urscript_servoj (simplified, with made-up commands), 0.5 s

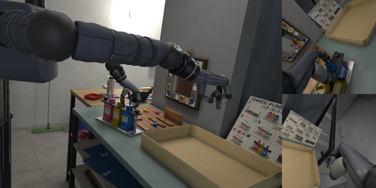R joints 91 62 -94 96 40 -41 60, 688 -331 297, 43 1 -90, 90 -1 43, 0, tips 21 44 80, 18 47 124, 6 44 75, -10 40 66, -22 39 60. L joints 90 46 -114 127 36 -70 96, 467 146 135, 0 -1 -100, -100 1 0, 40, tips 15 -19 124, 24 -74 125, 6 -73 125, -10 -39 63, -22 -39 57. Torso joints 793. Base. Camera 357 -963 456, 14 97 -22, 99 -11 12
right: servoj([1.5924, 1.0777, -1.6439, 1.6803, 0.7058, -0.7128, 1.0471])
right: rq_move(255)
right: set_thumb([0.021, 0.044, 0.080])
right: set_index([0.018, 0.047, 0.124])
right: set_middle([0.006, 0.044, 0.075])
right: set_ring([-0.010, 0.040, 0.066])
right: set_little([-0.022, 0.039, 0.060])
left: servoj([1.5772, 0.8058, -1.9925, 2.2211, 0.6311, -1.2282, 1.6833])
left: rq_move(150)
left: set_thumb([0.015, -0.019, 0.124])
left: set_index([0.024, -0.074, 0.125])
left: set_middle([0.006, -0.073, 0.125])
left: set_ring([-0.010, -0.039, 0.063])
left: set_little([-0.022, -0.039, 0.057])
set_torso([0.793])
set_base([0.000, 0.000, 0.0000])

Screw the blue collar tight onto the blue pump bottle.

right: servoj([1.5902, 1.0779, -1.6444, 1.6798, 0.7033, -0.7104, 1.0491])
right: set_index([0.018, 0.048, 0.125])
right: set_little([-0.023, 0.038, 0.060])
left: servoj([1.4635, 0.5056, -1.8264, 2.0063, 0.9644, -1.8519, 2.4865])
left: set_thumb([0.015, -0.019, 0.125])
left: set_middle([0.006, -0.074, 0.125])
left: set_ring([-0.010, -0.040, 0.065])
left: set_little([-0.021, -0.039, 0.060])
set_base([0.000, 0.000, -0.0004])
